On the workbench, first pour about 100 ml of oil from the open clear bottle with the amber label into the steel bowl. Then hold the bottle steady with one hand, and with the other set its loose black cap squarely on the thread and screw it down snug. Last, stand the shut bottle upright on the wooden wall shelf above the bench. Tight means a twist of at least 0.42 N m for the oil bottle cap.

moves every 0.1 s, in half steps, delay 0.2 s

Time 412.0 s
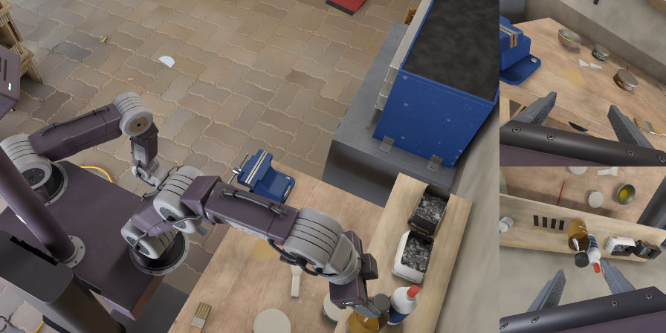C558 R556707314550586499502500600066e473676344 L473839411576548456464475410097e422743443

R486480501
hold
hold
hold
hold
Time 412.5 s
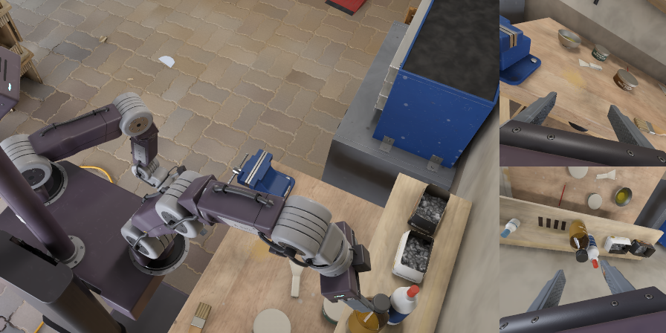C558 R552699314550587499502500600066e474677342 L473839411576548456464475410097e422743443

hold
hold
hold
R497498503
hold
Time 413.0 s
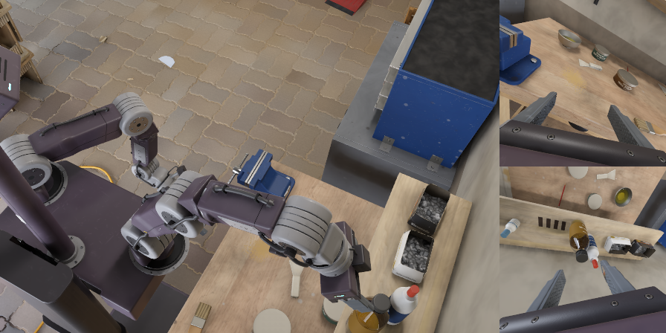C558 R552699314550587499502500600066e474677342 L473839411576548456464475410097e422743443

hold
hold
hold
hold
hold
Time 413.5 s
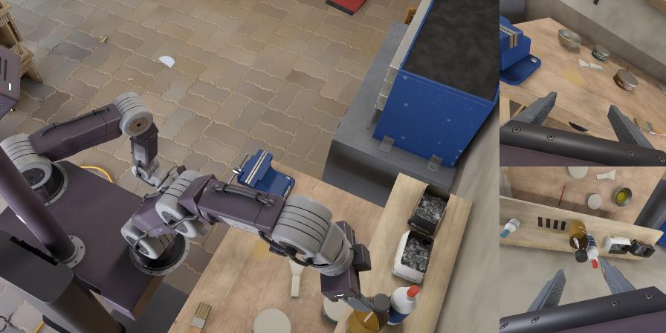C558 R552699314550587499502500600066e474677342 L473839411576548456464475410097e422743443

hold
hold
hold
hold
hold
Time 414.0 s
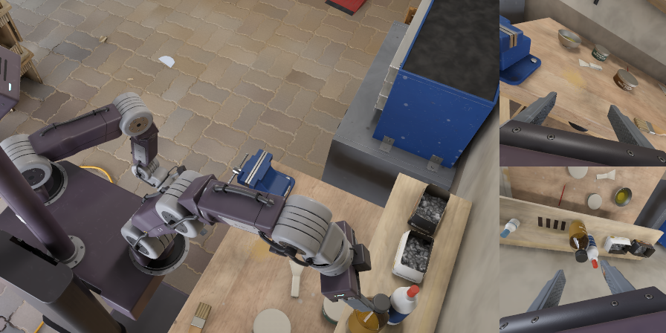C558 R552699314550587499502500600066e474677342 L473839411576548456464475410097e422743443

hold
hold
hold
hold
hold
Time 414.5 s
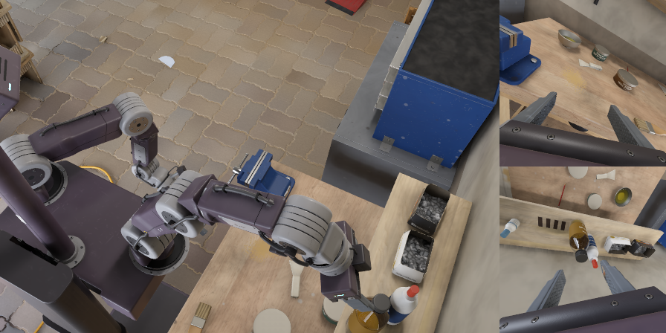C558 R552699314550587499502500600066e474677342 L473839411576548456464475410097e422743443

done
